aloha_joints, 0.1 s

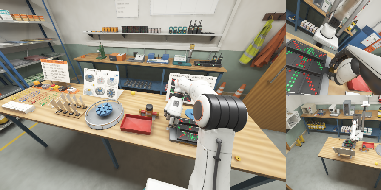R joints -4 28 85 -37 133 148, 506 59 79, -5 1 -100, -97 24 5, 20, tips 22 45 176, 34 87 178, 8 87 178, -14 61 79, -31 60 72. Torso joints 453. Base. Camera 27 176 655, 79 18 -59, 23 -97 0
[-0.073, 0.486, 1.487, -0.642, 2.320, 2.591, 0.15, 0.022, 0.045, 0.176, 0.034, 0.087, 0.178, 0.008, 0.087, 0.178, -0.014, 0.061, 0.079, -0.031, 0.060, 0.072, 0.453, 0.000, 0.000, 0.000]

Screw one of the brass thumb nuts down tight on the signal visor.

[-0.191, 0.494, 1.478, -0.919, 2.391, 2.215, 0.21, 0.022, 0.039, 0.176, 0.034, 0.094, 0.178, 0.008, 0.094, 0.178, -0.014, 0.060, 0.081, -0.031, 0.059, 0.074, 0.453, 0.000, 0.000, 0.000]
